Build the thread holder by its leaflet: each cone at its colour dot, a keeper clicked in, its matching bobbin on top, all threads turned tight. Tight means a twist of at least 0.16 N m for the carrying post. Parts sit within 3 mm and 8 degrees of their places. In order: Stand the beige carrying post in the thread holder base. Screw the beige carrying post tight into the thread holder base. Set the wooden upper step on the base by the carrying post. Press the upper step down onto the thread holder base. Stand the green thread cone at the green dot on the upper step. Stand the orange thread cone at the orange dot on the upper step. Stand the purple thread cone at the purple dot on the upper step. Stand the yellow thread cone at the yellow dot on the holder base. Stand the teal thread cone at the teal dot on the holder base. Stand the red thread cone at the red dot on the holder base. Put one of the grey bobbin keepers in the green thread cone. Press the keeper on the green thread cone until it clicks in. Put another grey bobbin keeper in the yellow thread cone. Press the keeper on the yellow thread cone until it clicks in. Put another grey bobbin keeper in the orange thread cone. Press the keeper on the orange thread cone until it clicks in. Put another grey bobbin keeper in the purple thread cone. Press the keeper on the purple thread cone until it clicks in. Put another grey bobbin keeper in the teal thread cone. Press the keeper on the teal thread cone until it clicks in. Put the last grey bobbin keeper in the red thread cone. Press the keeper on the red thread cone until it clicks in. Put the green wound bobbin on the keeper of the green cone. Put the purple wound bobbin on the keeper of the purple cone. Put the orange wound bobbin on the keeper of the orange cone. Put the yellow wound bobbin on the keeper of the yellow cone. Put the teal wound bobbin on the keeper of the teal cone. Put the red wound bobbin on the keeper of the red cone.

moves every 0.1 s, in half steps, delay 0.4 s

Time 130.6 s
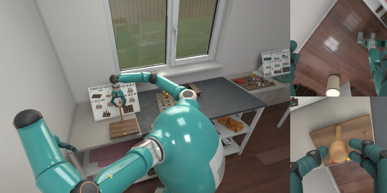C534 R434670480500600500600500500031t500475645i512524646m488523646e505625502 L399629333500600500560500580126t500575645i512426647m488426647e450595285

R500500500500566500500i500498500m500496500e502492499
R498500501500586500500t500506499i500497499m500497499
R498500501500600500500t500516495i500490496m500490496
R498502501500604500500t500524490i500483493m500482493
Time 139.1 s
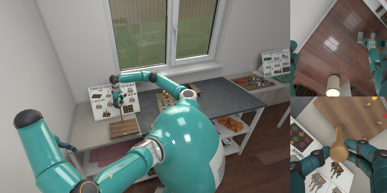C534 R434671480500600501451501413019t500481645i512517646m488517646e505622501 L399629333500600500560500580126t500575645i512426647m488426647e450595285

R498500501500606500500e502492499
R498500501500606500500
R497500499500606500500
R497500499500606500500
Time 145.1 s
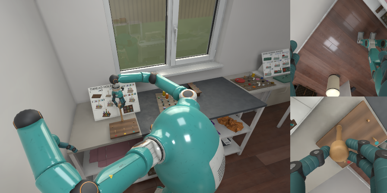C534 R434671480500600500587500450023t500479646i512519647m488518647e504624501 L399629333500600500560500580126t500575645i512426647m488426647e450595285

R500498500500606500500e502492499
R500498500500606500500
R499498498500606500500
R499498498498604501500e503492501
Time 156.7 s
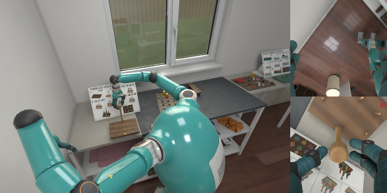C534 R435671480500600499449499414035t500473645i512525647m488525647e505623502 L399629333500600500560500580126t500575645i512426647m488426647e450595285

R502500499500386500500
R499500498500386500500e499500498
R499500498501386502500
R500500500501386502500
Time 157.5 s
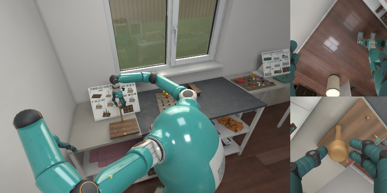C534 R434671480500600500592500460035t500473645i512525647m488525647e505624502 L399629333500600500560500580126t500575645i512426647m488426647e450595285

R500500500
Rt500503500i500495500m500496500
R500500500500506500500t500504500m500495500
R500500500500510500500t500504500i500495500m500495500
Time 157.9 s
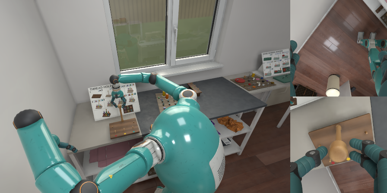C534 R434671480500600499600500500035t500473645i512525647m488525647e504626502 L399629333500600500560500580126t500575645i512426647m488426647e450595285

R500500500500514500500t500504500i500495500m500495500
R500500500500520500500t500504500i500495500m500495500
R500500500500540500500t500499500i500495500m500495500e503492501
R498500501500566500500i500499500m500495500
R498500501500588500500t500506498i500496498m500496498
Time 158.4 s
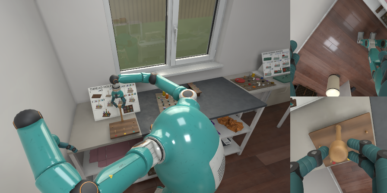C534 R434671480500600499600500496027t500476645i512521647m488521647e504626502 L399629333500600500560500580126t500575645i512426647m488426647e450595285

R498502501500600500500t500517494i500488495m500488495
R498502501500604500500t500525490i500481492m500482492e503494501
R498500501498604501500t500520492i500485494m500484493
R500500500498606501500i500484494
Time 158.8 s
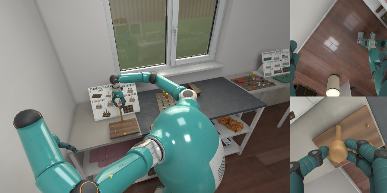C534 R434671480500600500594500466024t500476645i512518647m488517647e505625502 L399629333500600500560500580126t500575645i512426647m488426647e450595285

R500500500500478500500t500520492i500483494m500482493
Rt500521491i500485494m500481492
hold
hold
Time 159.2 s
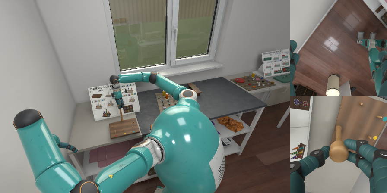C534 R434671480500600500546500411019t500480645i512516646m488517646e505624502 L399629333500600500560500580126t500575645i512426647m488426647e450595285

hold
Rt500515494i500488495m500488495
R500502500t500504499i500496499m500496499
R500500500t500499500i500501500m500501500
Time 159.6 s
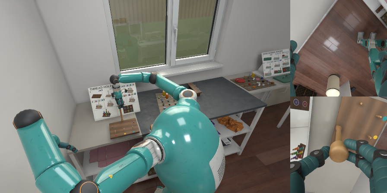C534 R434671480500600499553500415019t500480645i512516646m488516646e505625502 L399629333500600500560500580126t500575645i512426647m488426647e450595285

R500496500t500498500i500502500m500502500
R501482502t500497500i500503500m500503500
R507468505500502500500t500496500i500505500m500505500e508476502
R535462517500506500500t500487500i500514500m500516500
R564466533500510500500t500480500i500521500m500522500
R592476550500516500500t500476500i500525500m500524500
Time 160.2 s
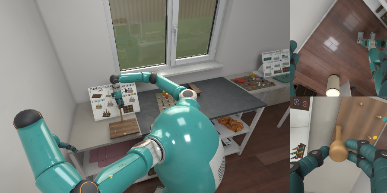C534 R434671480500600500554500416025t500477645i512519647m488519647e505625502 L399629333500600500560500580126t500575645i512426647m488426647e450595285

R611486560500520500500t500485500
R617494563499524498500e621492549
R619498562499528498500
R619502562499532498500
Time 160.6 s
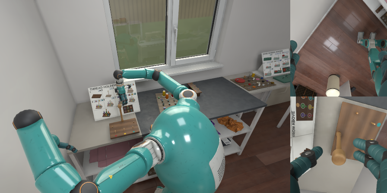C534 R444663485499600500549500413057t500461645i512535647m488536647e511621506 L399629333500600500560500580126t500575645i512426647m488426647e450595285

R618504565499534498500
R617504563499536498500
R617504563499536498500
R617506563499538498500
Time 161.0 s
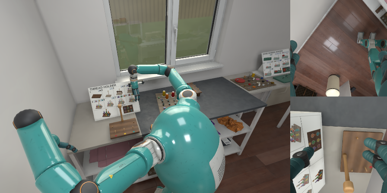C534 R466662497499600500534500406081t500450645i512548647m488548647e537619517 L399629333500600500560500580126t500575645i512426647m488426647e450595285

R617508563499540498500
R616508561500542500500
R617508563502542499500
R617508563501544497500
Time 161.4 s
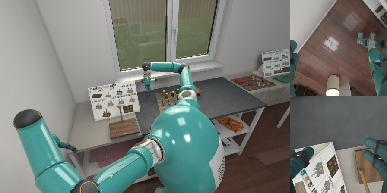C534 R495663512499600500505500400081t500450645i512549647m488548647e565618518 L399629333500600500560500580126t500575645i512426647m488426647e450595285

R617510563499544498500
R617510563500542500500e567478444
R617510563502542499500
R617512563500542500500
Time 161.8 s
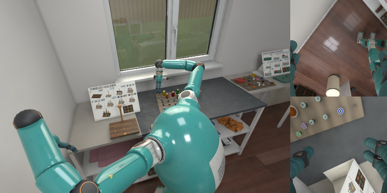C534 R517665524499600500477500403081t500450645i512549647m488548647e590612509 L399629333500600500560500580126t500575645i512426647m488426647e450595285

R619514562500542500500
R616514561502542499500
R617514563501540497500
R617516563501538497500
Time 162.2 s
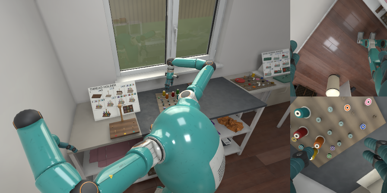C534 R546667539500600500444500417081t500450645i512549647m488548647e605607497 L399629333500600500560500580126t500575645i512426647m488426647e450595285

R617518563502536499500
R615522562502534499500
R615524562500532500500
R615528562500530500500
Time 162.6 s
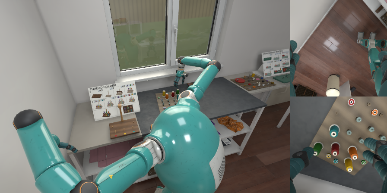C534 R571670553500600500422500438081t500450645i512549647m488548647e610604490 L399629333500600500560500580126t500575645i512426647m488426647e450595285

R611532560501528497500
R593534549501522497500
R577534540502514499500
R565536535502512499500
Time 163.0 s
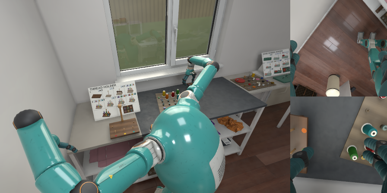C534 R593674565499600500410499457081t500450645i512549647m488548647e609605493 L399629333500600500560500580126t500575645i512426647m488426647e450595285

R548538528501510497500
R531540519501506497500
R517526509
hold
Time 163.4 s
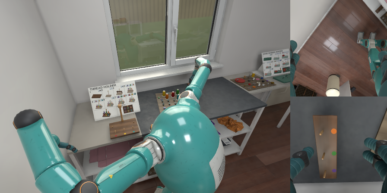C534 R616682576499600500404499474081t500450645i512549647m488548647e601613503 L399629333500600500560500580126t500575645i512426647m488426647e450595285

R501500502
hold
hold
R502512495500502500500
